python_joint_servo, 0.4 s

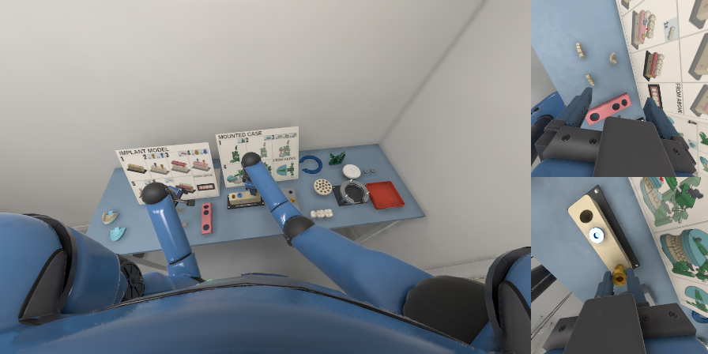R joints -34 33 63 0 -96 -48, 535 89 955, 0 0 -100, 99 -15 0, 26. L joints 30 -4 122 0 -99 45, 416 407 1011, 30 17 -94, 93 -29 24, 94. Torso joints 803. Base. Camera 102 5 1717, 56 4 -83, 6 -100 0
right.servo_j([-0.590, 0.574, 1.100, -0.001, -1.675, -0.836])
right.gripper.move(0.026)
left.servo_j([0.520, -0.064, 2.131, 0.003, -1.720, 0.783])
left.gripper.move(0.094)
torso.move(0.803)
base.move(0.000, 0.000, 0.000)

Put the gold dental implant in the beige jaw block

right.servo_j([-0.590, 0.573, 1.071, -0.001, -1.643, -0.835])
right.gripper.move(0.000)
